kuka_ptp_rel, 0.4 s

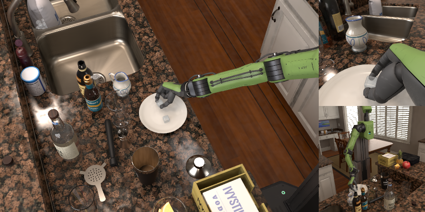R joints 2 37 60 -27 103, 489 -557 945, 58 11 -81, 18 -98 0, 8, tips 15 30 124, 16 64 125, 6 44 68, -10 40 60. Torso joints 945. Camera 788 259 2318, -18 -50 -85, -93 36 -1

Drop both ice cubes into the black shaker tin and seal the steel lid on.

PTP_REL {A1 -3.89, A2 4.95, A3 21.93, A4 -22.52, A5 7.47}
GRIP(0.0)
SET_thumb({thumb_x 0.9, thumb_y -1.0, thumb_z 0.3})
SET_middle({middle_x 0.1, middle_y 0.1, middle_z -3.4})
SET_ring({ring_x 0.0, ring_y 1.0, ring_z -1.9})
